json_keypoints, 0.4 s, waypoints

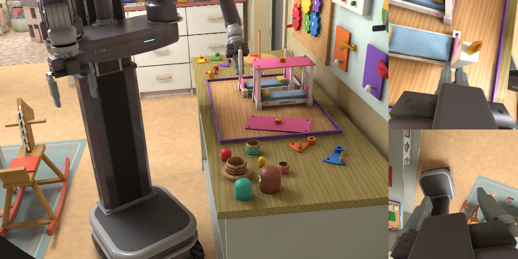R 322 -257 254, 0 0 -100, 0 -100 0, 94. L 88 510 84, 52 -27 -81, -46 -89 0, 11. Base. Camera 1413 -531 667, -77 46 -45, 54 84 -7
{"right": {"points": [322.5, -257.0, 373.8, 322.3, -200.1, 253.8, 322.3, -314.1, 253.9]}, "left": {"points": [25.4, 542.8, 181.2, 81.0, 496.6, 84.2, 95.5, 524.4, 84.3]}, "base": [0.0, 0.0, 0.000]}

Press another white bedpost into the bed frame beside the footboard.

{"right": {"points": [322.3, -257.0, 373.9, 322.2, -200.0, 253.9, 322.2, -314.0, 253.9]}, "left": {"points": [25.2, 542.8, 171.8, 83.5, 501.8, 74.8, 92.7, 519.5, 74.9]}}
